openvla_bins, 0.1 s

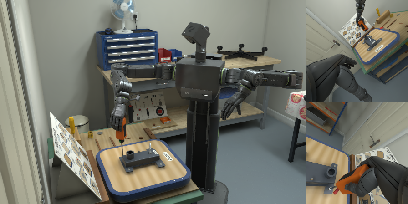R -159 126 1414, -6 93 36, -14 35 -93, 34, tips 21 12 103, 17 59 106, 2 58 105, -11 55 101, -23 55 91. L 372 62 1364, 2 93 37, 92 -16 35, 81, tips 13 10 103, 18 -89 104, 3 -90 105, -11 -90 102, -24 -88 86. Base. Camera 890, -1 -93 -36

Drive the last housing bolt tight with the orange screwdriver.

128 129 129 128 128 128 61 128 128 128 128 128 128 128 128 128 128 128 128 128 128 128 128 128 128 128 128 128 255 128 128 128 128 128 128 128 128 128 128 128 128 128 128 128 128 128 128
